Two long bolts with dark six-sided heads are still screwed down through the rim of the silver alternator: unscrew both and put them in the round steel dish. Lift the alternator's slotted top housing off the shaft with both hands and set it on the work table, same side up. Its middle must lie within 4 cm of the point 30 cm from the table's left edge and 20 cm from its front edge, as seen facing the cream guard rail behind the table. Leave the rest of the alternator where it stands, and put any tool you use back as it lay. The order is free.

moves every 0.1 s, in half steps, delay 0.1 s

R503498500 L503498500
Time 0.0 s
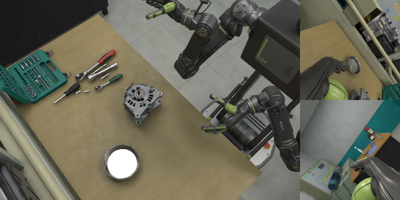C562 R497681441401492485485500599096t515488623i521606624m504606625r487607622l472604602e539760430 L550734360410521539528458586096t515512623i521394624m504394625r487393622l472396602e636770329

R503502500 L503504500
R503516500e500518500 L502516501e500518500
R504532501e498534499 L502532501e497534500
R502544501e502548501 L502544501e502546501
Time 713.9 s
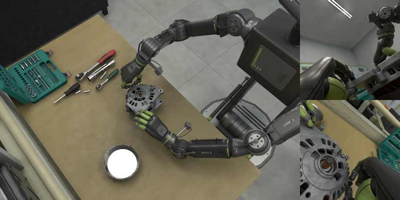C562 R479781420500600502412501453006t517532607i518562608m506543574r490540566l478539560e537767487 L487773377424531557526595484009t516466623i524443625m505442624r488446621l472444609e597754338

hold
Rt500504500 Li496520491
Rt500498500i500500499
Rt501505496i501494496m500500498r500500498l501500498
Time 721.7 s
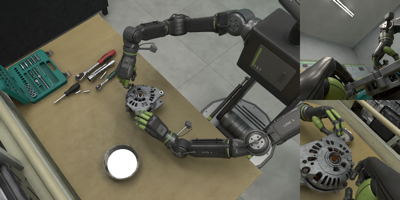C562 R478777420507599490459494409008t517530606i518564608m507543574r491541566l479539559e534761490 L487773378425531558530595488010t512468623i518444624m503442624r488446621l472444609e597755337

L502488494507500495500
hold
hold
L502490494503498500500
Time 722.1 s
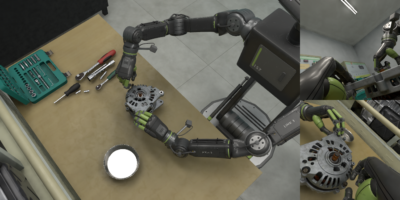C562 R478777420507599490459494409008t517530606i518564608m507543574r491541566l479539559e535761490 L487773378426532560533594491010t512468623i518445624m503442624r488446621l472444609e598755337

hold
hold
R504496498502512501500 L502494494500500503500
R504496498503524503500 L504498495497500503500t509466485m501508497
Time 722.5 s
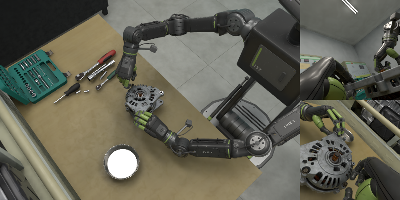C562 R478777420507599490458494409008t517530606i518564608m507543574r491541566l479539559e535761491 L487773378426531559533594492010t512468623i518445624m503442624r488446621l472444609e598755337

R504496498506530502500 L504498495497500503500
R504496498506530502500 L504500495497500503500
R504496498506530502500 L504500495497500503500
R506496499506530502500 L504500495497500503500
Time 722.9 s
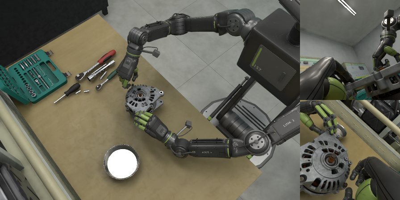C562 R479777420504600493439497420008t517530606i518564608m507543574r491541566l479539559e536762492 L487774378425531559531595489010t513468623i518444624m504442624r488446621l472444609e597755338

R507496498506530502500 L504502495497500503500
R505496497506530502500 L505502497496500502500
R503496497506530502500 L505502497496500502500
R504496498506530502500 L505502497496500505500
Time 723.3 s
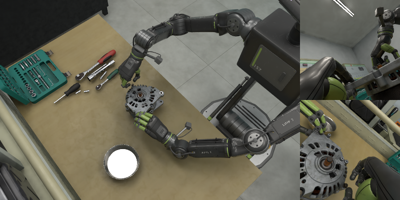C562 R479776420501600497423499436008t517530606i518564608m507543574r491541566l479539559e536762491 L487775378425531558529595486010t514468624i518444624m504442624r488446621l472444609e597756339

R505496497506530502500 L504502498496498505500
R504496498506528502500 L504502498496498502500
R504496498504516501500 L503500497497500500500
hold
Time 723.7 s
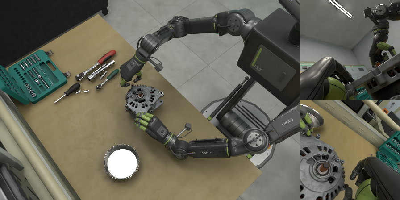C562 R479776419499600501411500454008t517530606i518564608m507543574r491541566l479539559e534763488 L487777378423531556526595484010t515467624i518443624m504442624r488446621l472444609e596756341

hold
hold
R502506501 Lt504467484i502519492
R502514501
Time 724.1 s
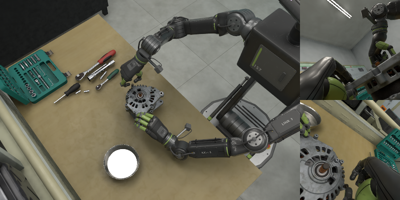C562 R479776419500600501411500454008t517530606i518564608m507543574r491541566l479539559e535763488 L487777377423531557526595483010t515467624i518443624m504442624r488446621l472444609e596756341

R502516501 Li500517493
R503510500 Li496511495
R503506500
R504504501 L504496501i497514494
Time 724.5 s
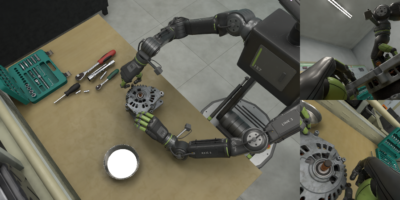C562 R479780420500600502411500454008t517530606i518564608m507543574r491541566l479539559e536764489 L487777377423531556526595484010t517467624i523443625m504442624r488446621l472444609e596756341

R503502500
R503498500
hold
hold
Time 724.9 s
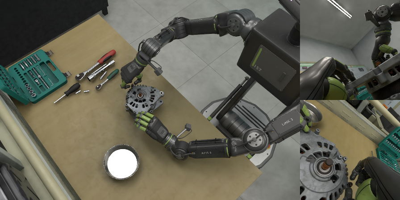C562 R479781420500600502411501454008t517530606i518564608m507543574r491541566l479539559e536764489 L487777377423531556526595484010t517467623i523443625m503442624r488446621l472444609e596756341

Lt501468485i497516494
Rt500504500i500495500
hold
Rt500504500i501495500
Ri501495500
Rt500497500i501495500
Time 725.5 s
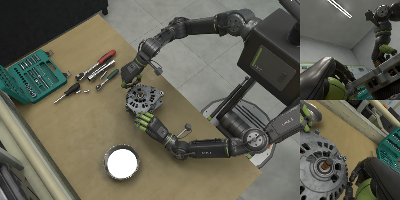C562 R479781420500600502411501454002t517534606i518559608m507543574r491541566l479539559e536764489 L487776377423531557526595484010t517467623i523443625m503442624r488446621l472444609e596756341

Rt500498500i500499500
Rt501504497i501495496m500500499r500500499l500500499 Lt500471487i498515494m501507498
Rt502511495i502491493m500500497r499500497l500500497 Lt500474489i498513495m501506498
Rl501500497 Lt500476490i498512495m500505498
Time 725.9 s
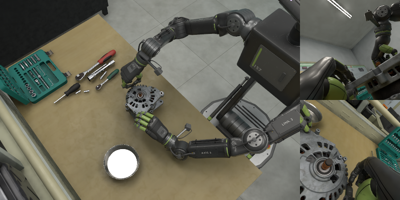C562 R479780420500600501411500454000t518535605i520555606m507543572r490541565l479539558e536764489 L487776377423531557526595484010t516467624i523443625m504442624r488446621l472444609e596756341

Rt501507498i501493498m500500497r500500497 Lt500473488i498513494m500507497
R503500500t500503500i499496499m500500497r500500497l501501498 Lt501471487i498515494
Rt500501500i499498500m500500497 Lt501470486
Rm500501499r500501499l500500499 Lt502468485i498516493
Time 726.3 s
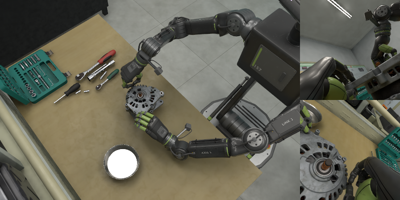C562 R479780420500600501411500454000t518536605i519555607m507543568r490541561l479540555e536764489 L487776377423531557526595484010t516467623i522443625m503442624r488446621l472444609e596756341

R502502501502498501500
R502502501502486501500m500500501r500500501l500500501 Li498517493
R503500500500474500500m500500501e504498508
R502500501501466498500
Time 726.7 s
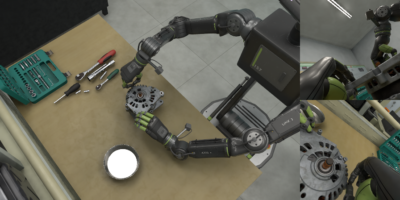C562 R479780419499600501416500446000t518536605i519555607m507544569r490541562l479540556e536764490 L487776377423531557526595484010t516467624i522443625m503442624r488446621l472444609e596756341

R502500501501464498500
R502500501502464501500
R502500501502466501500
R502500501500466500500
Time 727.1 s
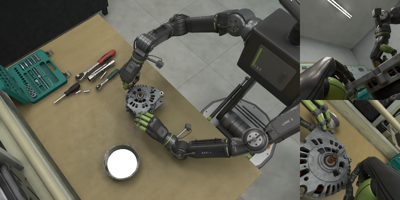C562 R479780419499600502433501426000t518536605i519555607m507544569r490541562l479540556e536762492 L487776377423531557526595484010t516467624i522443625m503442624r488446621l472444609e596756341

R503500500500464500500
R503500500500464500500
R504500498501464498500
R504500498501464498500
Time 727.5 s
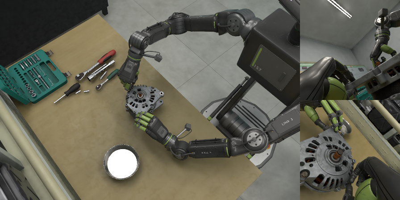C562 R479780419500600502454501411000t519535605i519555607m507544569r490541562l479540556e534760492 L487777377423531557526595484010t515467624i522443625m503442624r488446621l472444609e596756341

R507500498500466500500m500500501
R507500498500478500500t499503499i500496499
hold
hold
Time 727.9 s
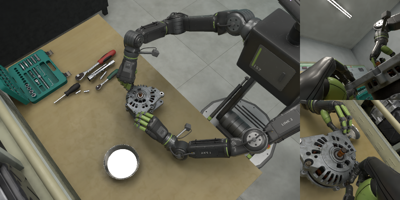C562 R478780419500600501468501405000t518536606i519554607m507544570r490541562l479540556e533759491 L487777377424531557526595484010t515467624i522443625m503442624r488446621l472444609e596756340

hold
Rt500502499i500498499
R507498498t501500500i500500499
R506496499502500501500t500498500i500502500
R506492499502502501500t500495500i499504500
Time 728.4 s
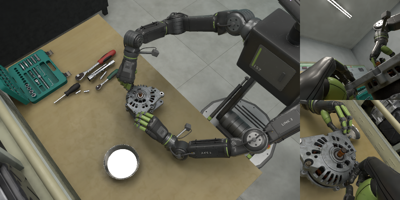C562 R478780419500600501468501405000t518536606i519554607m507544570r490541562l479540556e533759491 L487777377423531557526595484010t515467624i522443625m503442624r488446621l472444609e597756340

R506486499500508500500t500493500i499509500m500500501r500500501l500500501
R507480501500514500500t500497500i499510500m500500502r500500502l500500502
R510476503500520500500i499507501
R513472503500522500500t500500501i500502501m499500503r500500502 Lt501468485m502508497
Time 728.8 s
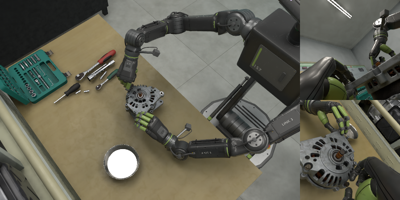C562 R479777420500600502461501408009t518530606i518564607m507544571r490541563l478540557e533758492 L487776377423531557526595484010t515467624i522443625m503442624r488446621l472444609e596756341

R510480500500514500500i500499501r500500502l500500501
hold
Ri500499500m500500501
Rl500499501
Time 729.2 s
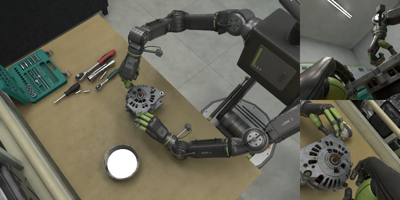C562 R480774420500600502453502412009t518530607i518564608m506544574r490541565l478540559e533757493 L487776377423531557526595484010t515467623i522443625m504442624r488446621l472444609e596756341

R506496502497500503500
R524488515484500510500r500500501l501499501e536532522
R544480528469500516500e572560538
R558478537462502521500
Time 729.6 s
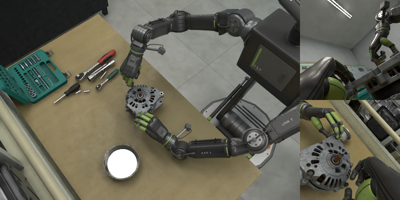C562 R484772422494599490454488412009t518530607i518564608m506544574r490541566l479539560e541763497 L487777377424531557526595484010t515467623i522443625m504442625r488446621l472444609e596756341

R562480535458502523500
R568490524458502523500
R571500514458502523500
R573506503460502524500
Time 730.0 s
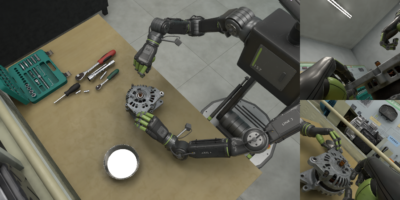C562 R497770426477589460457454422009t518530607i518564608m506544574r490541566l479539560e567781500 L487776377423531557526595484010t515467623i522443625m504441625r488446621l472444609e596756341

R573512495460502524500
R567520488458500523500
R560524480458498523500e631530450
R556528473460498524500e615512457
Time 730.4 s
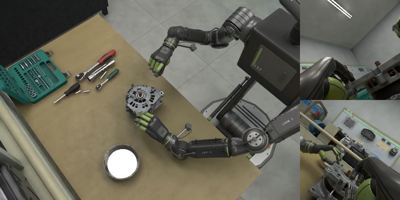C562 R511772423463567436468426441009t518530607i518564608m506544574r490541566l479539560e597791490 L487776377423531557526595484010t515467623i522443625m504441625r488446621l472444609e596756341

R550532471461498522500e595506456
R532524480473500514500e556504466
R513508490489500507500e520502485
Re500500497
